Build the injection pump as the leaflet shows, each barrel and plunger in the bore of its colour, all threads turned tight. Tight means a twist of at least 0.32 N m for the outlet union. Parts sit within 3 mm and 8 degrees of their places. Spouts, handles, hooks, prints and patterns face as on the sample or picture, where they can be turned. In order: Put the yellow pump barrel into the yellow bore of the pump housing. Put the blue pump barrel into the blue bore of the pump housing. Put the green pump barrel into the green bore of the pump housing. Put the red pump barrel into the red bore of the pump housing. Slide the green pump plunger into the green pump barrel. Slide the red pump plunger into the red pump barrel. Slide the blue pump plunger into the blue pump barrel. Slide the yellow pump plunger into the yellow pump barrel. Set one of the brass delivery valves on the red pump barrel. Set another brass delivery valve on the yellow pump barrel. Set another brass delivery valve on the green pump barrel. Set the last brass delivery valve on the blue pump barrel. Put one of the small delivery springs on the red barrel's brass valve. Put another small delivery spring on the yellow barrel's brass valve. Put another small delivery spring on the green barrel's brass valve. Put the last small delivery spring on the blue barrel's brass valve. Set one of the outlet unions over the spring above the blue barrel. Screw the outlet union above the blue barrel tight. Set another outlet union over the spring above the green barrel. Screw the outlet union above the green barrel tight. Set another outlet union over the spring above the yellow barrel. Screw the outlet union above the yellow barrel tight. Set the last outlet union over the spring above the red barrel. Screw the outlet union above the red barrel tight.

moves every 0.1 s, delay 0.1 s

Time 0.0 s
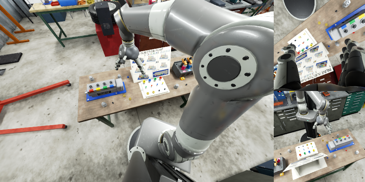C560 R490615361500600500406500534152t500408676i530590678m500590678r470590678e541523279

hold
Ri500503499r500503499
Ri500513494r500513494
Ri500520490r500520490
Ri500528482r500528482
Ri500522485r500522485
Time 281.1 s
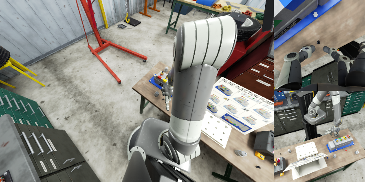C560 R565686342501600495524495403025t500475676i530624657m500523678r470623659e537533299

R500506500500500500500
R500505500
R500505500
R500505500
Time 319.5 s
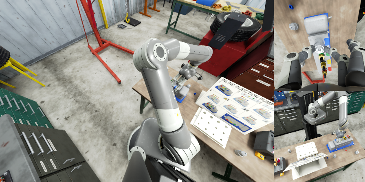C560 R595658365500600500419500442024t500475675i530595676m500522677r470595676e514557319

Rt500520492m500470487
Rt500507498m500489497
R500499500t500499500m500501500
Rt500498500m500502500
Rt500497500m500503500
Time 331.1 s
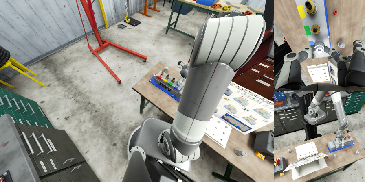C560 R595658365500600500588500547024t500475675i530610668m500522677r470611668e547532300

R500499500500554500500i500492505r500496502
R500499500500554500500i500493504r500496502
R500499500500554500500r500495503
R500499500500554500500r500495503
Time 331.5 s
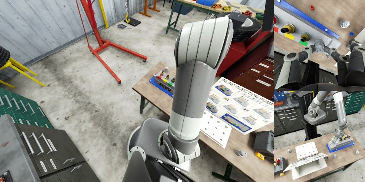C560 R595659365500600500594500466024t500475675i530601674m500522677r470605672e539535304

R500499500500553500500i500498501r500496502
R500499500500553500500
R500499500500554500500e474520515
R500499500500554500500i500498500r500498501
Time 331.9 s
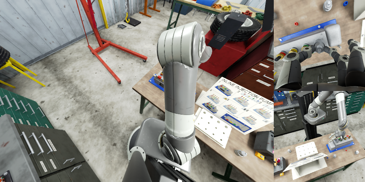C560 R595659365500600500538500408024t500475675i530598675m500522677r470599675e530541309

R500499500500554500500
R501499500500553500500
R501499500500552500500i500498501
R500499500500544500500
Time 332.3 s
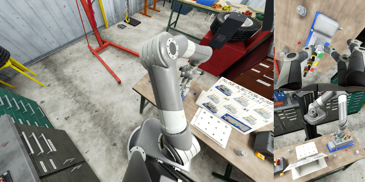C560 R595658365500600500457500410024t500475675i530596675m500522677r470598676e518551316

R500499500500533500500
R500499499500518500500
hold
hold
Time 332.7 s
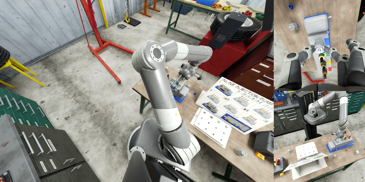C560 R595659365500600500419500441024t500475675i530595676m500522677r470597676e512559320

hold
hold
Rt500514495m500478492
R500498500t500501500m500499500
Rt500498500m500501500
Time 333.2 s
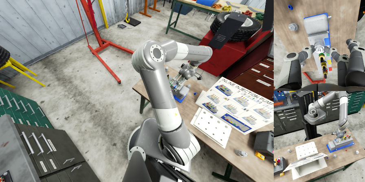C560 R595658365500600500418500442024t500475675i530594676m500523678r470597676e512559320

Rt500497500m500502500
Rt500497499m500503499
hold
hold
Rt500499500i500513494m500502500r500511494
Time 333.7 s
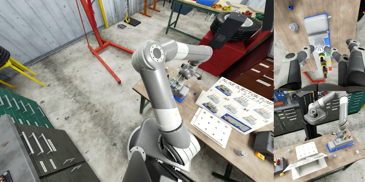C560 R595658365500600500419500442032t500471675i530594676m500527677r470597676e512559320

R500499499t500499501i500517491r500516490
R500498499t500498501i500517490r500516490
R500495500i500514490m500501501r500514490
R500493500i500513490r500513490
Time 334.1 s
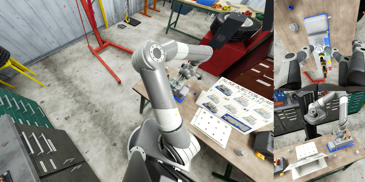C560 R595657365500600500419500442035t500470676i530611668m500528677r470612667e512559320

R500494500500493500500i500511491r500510492
R500497500500481500500i500508494
R501499500500467500500
R501499500500455500500r500501499
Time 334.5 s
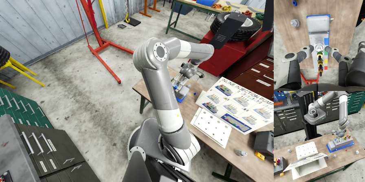C560 R595655365500600500432500427036t500469676i530624658m500529678r470624658e514556318

R500499500500448500500r500501499
R500500500500446500500
R500500500500446500500
R500499500500447500500
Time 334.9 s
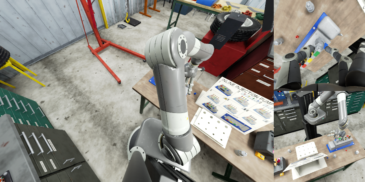C560 R595655365500600500505500400036t500469676i530625657m500529678r470625657e523545311

R500499500500447500500
R500500500500446500500
R500500500500446500500
R500500499500447500500
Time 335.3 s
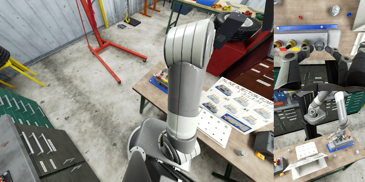C560 R595655365500600500578500437036t500469676i530625657m500529678r470625657e534537305

R500500499500447500500
R500500500500447501500
R500499500500446501500
R500499500500446500500
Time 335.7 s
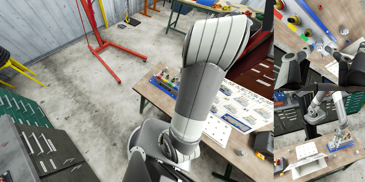C560 R595655365500600500599500514036t500469676i530625657m500529678r470625657e544532300

R500500499500447500500
R500500500500447500500e511497495
R500500500500446500500
R500500500500446500500
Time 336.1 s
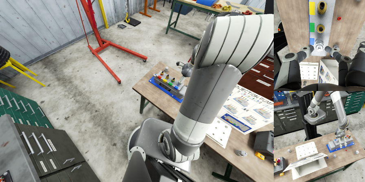C560 R595655365500600500556500583036t500469676i530625657m500529678r470625657e550530297

R501500500500452501500
R500500500500462501500
R500502500500475500500
R500507499
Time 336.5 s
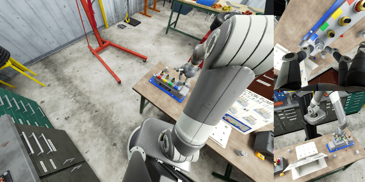C560 R595655365500600500492500600036t500469676i530625657m500529678r470625657e555529295

R500509499500498500500t500505500m500494500
R500506500
R500502500
R500501500t500505500m500499500
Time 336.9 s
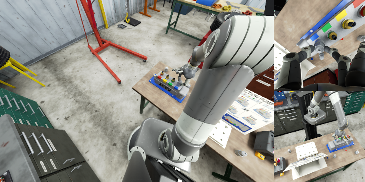C560 R595658365500600500487500599029t500473676i530625657m500525678r470625657e556530296

R500501500500506500500t500504499m500492497r500499501
R500501500500517500500t500514495i500497503m500475490r500494505
R500501500500530500500t500524490i500493506m500462482r500493506
R500500500500542500500t500527488i500493506m500458479r500493506
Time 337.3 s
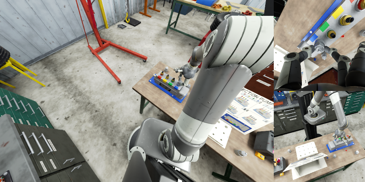C560 R595659365500600500505500600025t500475675i530623658m500523678r470622659e555530296

R500500500500549500500i500492506r500492506e485503507
R500500500500552500500i500492506r500492506
R500500500500552500500i500492506r500492506
R500500500500551500500i500492505r500492505
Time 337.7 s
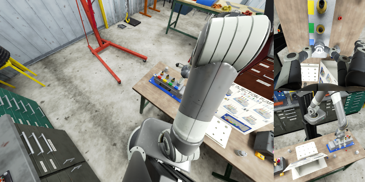C560 R595659365500600500572500569024t500475675i530614666m500522677r470613667e550531299

R500499500500551500500i500492505r500492505
R500499500500552500500
R500499500500552500500i500493504r500493504
R500499500500551500500e479509511
